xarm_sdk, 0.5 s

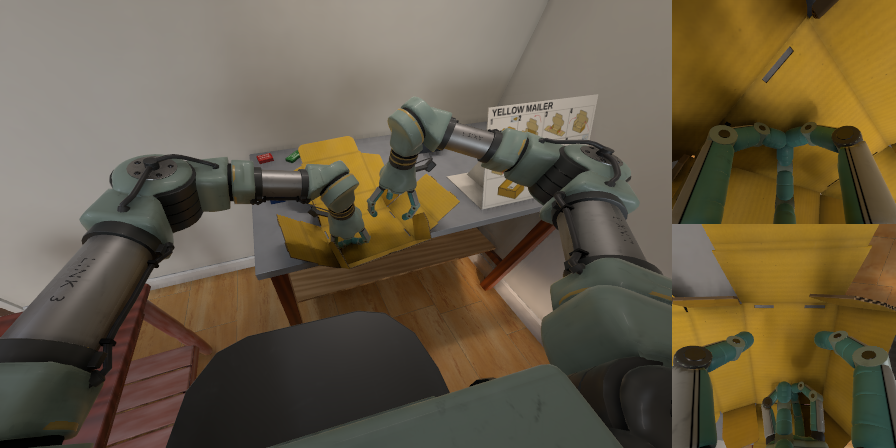R 515 -267 82, 7 -2 -100, -93 36 -8, 78, tips 0 -47 147, 41 23 147, -41 24 146. L 483 -152 3, 12 -22 -97, 98 -10 14, 0, tips 0 9 133, 6 -2 130, -6 -2 132. Base. Camera 102 -19 504, 67 -15 -73, -22 -97 0
right.set_servo_cartesian([515.0, -267.3, 82.2, -175.6, 0.2, -110.9])
right.set_gripper_position(464)
right.move_thumb(0.0, -46.6, 146.7)
right.move_index(40.6, 23.2, 146.8)
right.move_middle(-40.6, 23.6, 146.3)
left.set_servo_cartesian([483.3, -151.7, 3.1, 171.6, 12.1, 82.3])
left.set_gripper_position(0)
left.move_thumb(0.0, 9.2, 132.6)
left.move_index(6.4, -2.2, 130.2)
left.move_middle(-6.5, -2.3, 132.3)
base.move(0.0, 0.0, 0.0)

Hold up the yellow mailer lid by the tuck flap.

right.set_servo_cartesian([516.4, -262.5, 10.5, -175.4, 0.4, -110.8])
right.move_thumb(0.0, -46.1, 146.4)
right.move_index(40.3, 22.9, 146.6)
right.move_middle(-40.1, 23.5, 146.2)
left.set_servo_cartesian([482.5, -151.7, -3.5, 171.6, 12.7, 82.3])
left.move_thumb(0.0, 6.4, 131.4)
left.move_index(5.4, -2.2, 130.2)
left.move_middle(-2.6, -1.4, 130.3)
